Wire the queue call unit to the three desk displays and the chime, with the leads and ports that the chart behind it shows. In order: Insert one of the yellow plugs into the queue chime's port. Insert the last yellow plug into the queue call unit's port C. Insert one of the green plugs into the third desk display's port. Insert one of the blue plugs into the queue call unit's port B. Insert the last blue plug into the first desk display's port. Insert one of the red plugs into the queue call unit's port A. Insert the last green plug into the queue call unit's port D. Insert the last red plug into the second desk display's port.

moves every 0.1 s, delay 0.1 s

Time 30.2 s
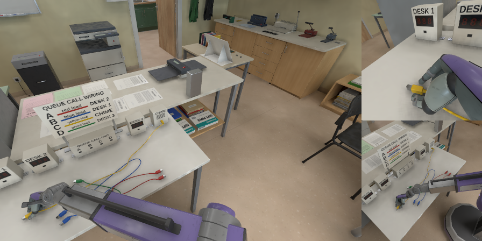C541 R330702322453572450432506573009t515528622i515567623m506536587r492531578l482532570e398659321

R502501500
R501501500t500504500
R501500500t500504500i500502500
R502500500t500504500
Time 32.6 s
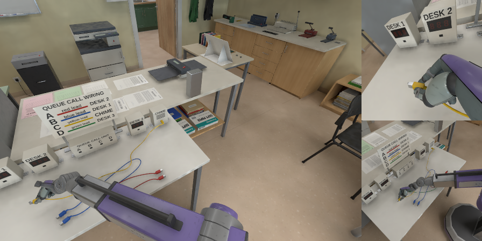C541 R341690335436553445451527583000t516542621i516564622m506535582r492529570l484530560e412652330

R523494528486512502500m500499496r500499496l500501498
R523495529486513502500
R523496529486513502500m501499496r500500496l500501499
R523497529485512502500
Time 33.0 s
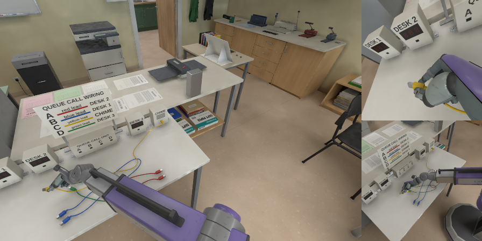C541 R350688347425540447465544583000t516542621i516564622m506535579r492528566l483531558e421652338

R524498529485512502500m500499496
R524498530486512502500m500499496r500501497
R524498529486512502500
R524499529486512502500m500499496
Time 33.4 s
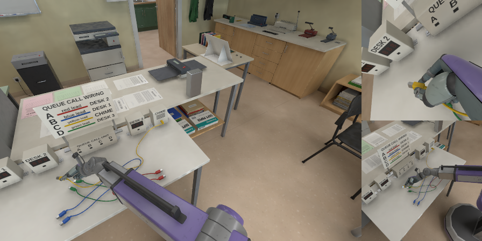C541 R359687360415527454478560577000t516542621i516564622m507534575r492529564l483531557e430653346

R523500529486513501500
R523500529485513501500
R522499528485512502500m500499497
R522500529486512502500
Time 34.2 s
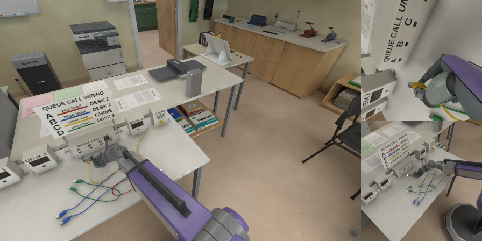C541 R376687385402507481497587548000t516542621i516564623m507533570r492529564l483531557e444654360

R517502524486512502500
R516502524486512502500
R515503523485512502500
R513504522485513501500
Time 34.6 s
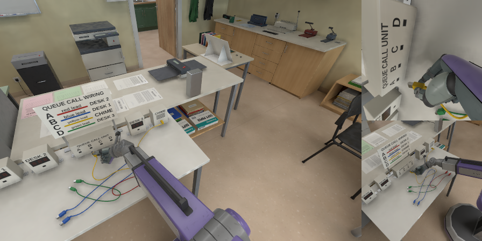C541 R383688396400502498501596529000t516542621i516564623m507533570r492529564l483531557e448655367

R511505520486513501500
R508506518486512502500
R504508516486512502500
R501509513486512502500
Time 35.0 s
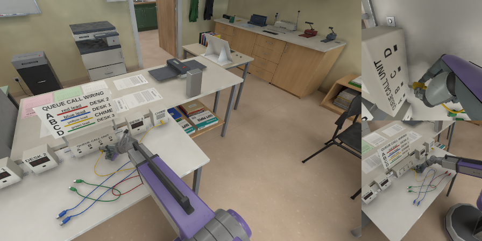C541 R387691404401501515502600508000t516542621i516564623m507533570r492529564l483531557e449656372

R501506507491508501500
hold
R501499500
hold
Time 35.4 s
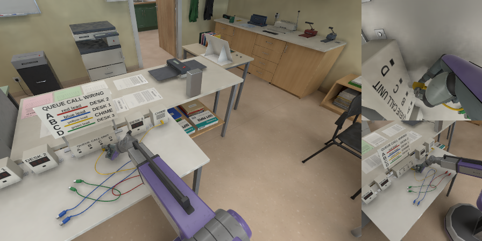C541 R387693408403502524501600497000t516542621i516564623m507533570r492529564l483531557e449657373

R500499501
R498500503499499500500
R496502507499498499500
R495503509499497499500
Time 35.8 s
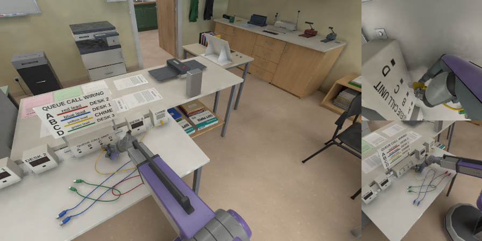C541 R386694409403503523502600496000t516542621i516564623m507533570r492529564l483531557e447657375

R495502508498497499500
R496501506
R498500505
R499499504
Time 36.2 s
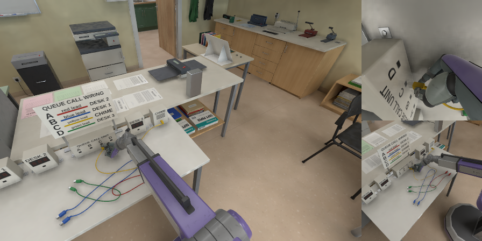C541 R384695412402504520503600494000t516542621i516564623m507533570r492529564l483531557e445658380

R498498504
R498498504
R498499503
R500499502t503518492
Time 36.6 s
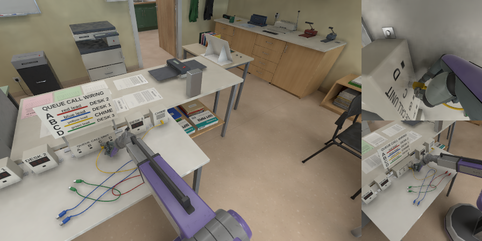C541 R383695413402504520503600494000t516542621i516565623m507533570r492529564l483531557e444658381

hold
hold
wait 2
R499499503498500500500t504526486i505472490m500500501r500500499
R497498505496501501500t505531482i506466487
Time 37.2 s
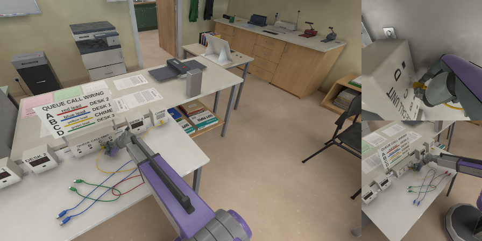C541 R383695414402504520503600494000t516542621i515565623m507533570r492529564l483531557e444658382

R497498506494501501500t505531481m500499500
R496498506494501501500i507466486m500500499
R496498507494500501500i507465486
R495498508494500502500t507529483
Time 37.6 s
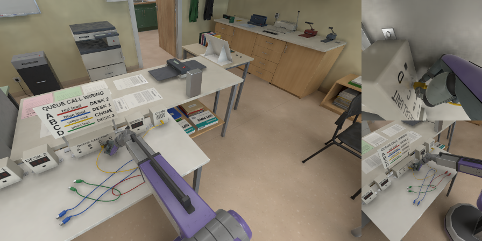C541 R382695416402505521502599486000t514544620i515566623m507533570r492529564l483531557e443657386

R494498509494501502500
R494497509495501502500
Rt508529482
hold
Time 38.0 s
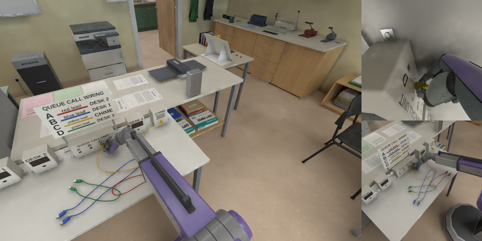C541 R381694417402505520501597478000t512546620i515567623m507533571r492529564l483531557e442657390

hold
R498498502500500500500
R500499500
R501499499
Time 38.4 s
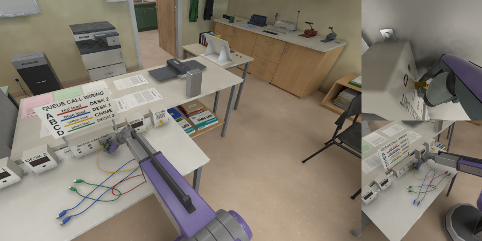C541 R381694417402506520501597477000t512546620i515567623m507533571r492529564l483531557e442657390

R501498499
R501498499
hold
R501498499500499501500
hold
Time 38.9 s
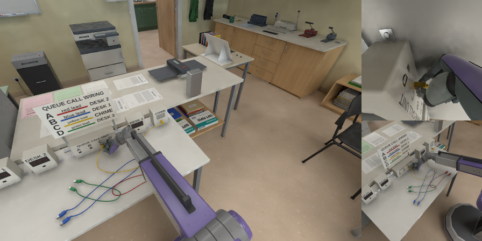C542 R381696414402506519501597478000t513546620i515567623m507533571r492529564l483531557e443659387

Rt507528482i507463486
Rt505522487i505472491
R501499499t501508496i501490498m500500499r500500499l501500500
R502500499t500499500i499500500m500500501r500500499l499500500
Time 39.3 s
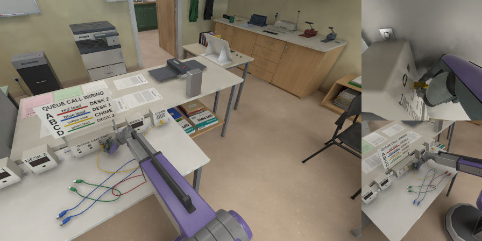C542 R381696413402505518501597478000t514546620i518567623m507533571r492529564l483531557e443659387

R502500499i497501500m501500500r499500500l500500501
Rm500500499r499500500l500500501
Rt500500499i499501500m500500499r500500501l501500500
Rt500498499i500502500m499500500r501500500
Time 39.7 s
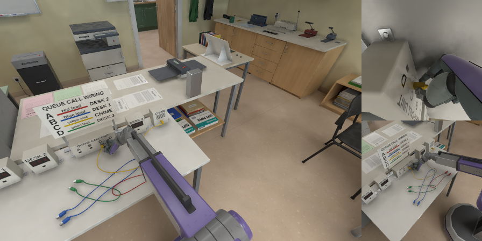C541 R381695416402505520500597478000t513543621i515569623m507533571r492529565l482531557e443658389

Rt500492500i500505500m500500504r500500503l500500502
Rt501487501i500504500m500501506r499501507l500500508
Ri500502500m500502511r499501505l500500506
R503498499501500500500t501493501i500499500m500502507l500501508
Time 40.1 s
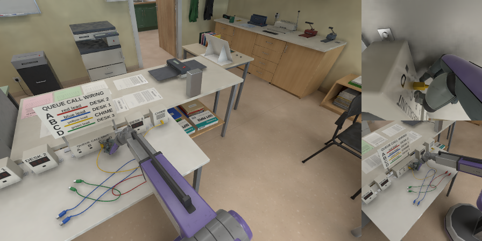C541 R381695416402505519500597478007t514531621i515573623m507534577r492530571l482531562e443658389

R514495498503499499500t501497501i500498500m500502505r500501503
R525490496506496497500i500497500m500501503
R525483495509493495500i500497500m500501503r500501503
R518480496513491494500i500497500m500501505r500501503l500501502
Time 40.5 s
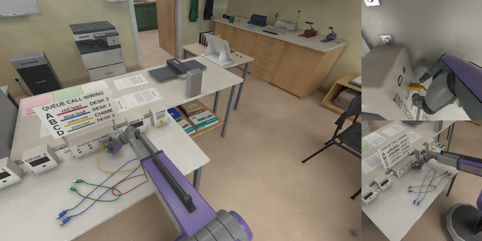C541 R389691414401507515505599486010t515528622i515570623m507536583r492531574l482531567e449653387

R511480496515490494500i500497500l500501502
R506483493515490493500r500500502l500501502
R502487488514490493500
R499490485515490494500l500500502
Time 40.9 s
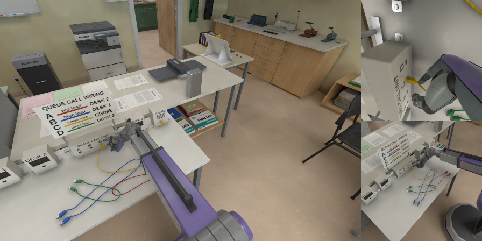C541 R392685411401516502516598508009t515528622i515567623m507537587r492531577l482533569e450645383

R497493482515490494500
R496494480515490493500
R496495479514491493500
R495496478514490494500
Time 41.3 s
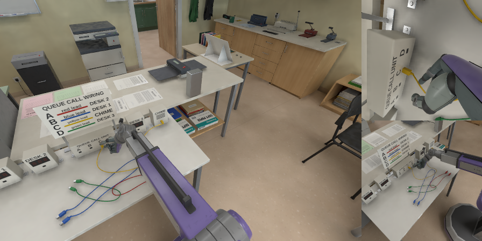C541 R390683403404526493522592532009t515528622i515567623m507537587r492531578l482532570e448641374

R495497477515490494500
R494498476515490493500
R494499476514490493500
R493499476514490494500
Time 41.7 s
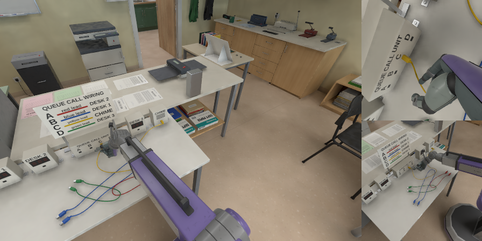C541 R388683393408537486524581554009t515528622i515567623m507537587r492531578l482532570e444639363

R493499475515490494500
R493499475515490493500
R493500475515490493500
R493501476514490494500
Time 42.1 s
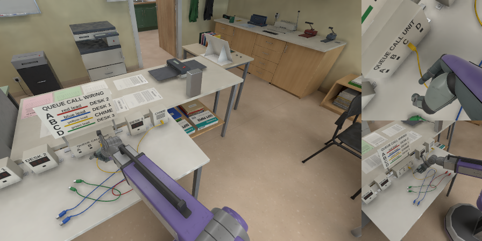C541 R384683382415550482522564574009t515528622i515567623m507537587r492531578l482532570e441639351

R493502477514490494500
R494502478514491494500
R494503479514491493500
R494504480515490493500
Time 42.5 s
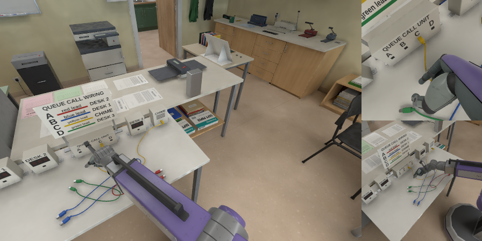C541 R382685373423562482516545588009t515528622i515567623m507537587r492531578l482532570e438640340

R494505481515489494500
R496507483514490494500
R497509485514490493500
R496510487514490493500
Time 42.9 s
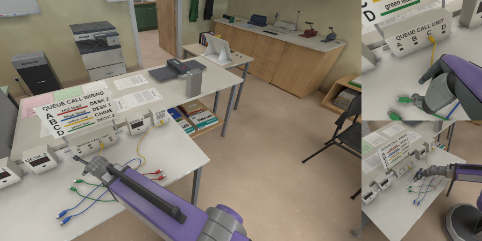C541 R380689366432572486506524597009t515528622i515567623m507537587r492531578l482532570e435643331

R497512490515490494500
R498514493514491494500
R500509496509494496500
hold
